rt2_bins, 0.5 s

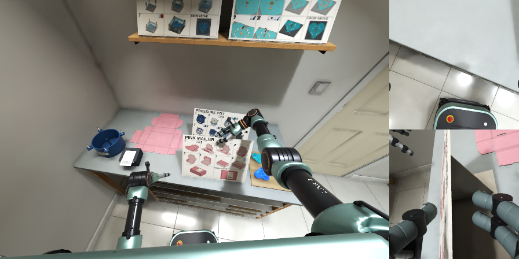R 605 -175 1053, -11 78 -62, 93 -15 -34, 35, tips 0 -26 146, 12 26 147, -12 26 147. L 440 206 928, 41 -1 -91, 13 -99 7, 126, tips 0 75 145, 12 -74 147, -12 -74 147. Base. Head -3 48. Camera 133 -5 1676, 67 -3 -75, -5 -100 0

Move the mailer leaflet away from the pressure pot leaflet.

0 125 128 122 128 128 128 249 128 139 123 128 120 125 128 120 125 128 128 128 128 128 128 0 128 128 128 128 128 128 128 128 128 128 128 128 128 128
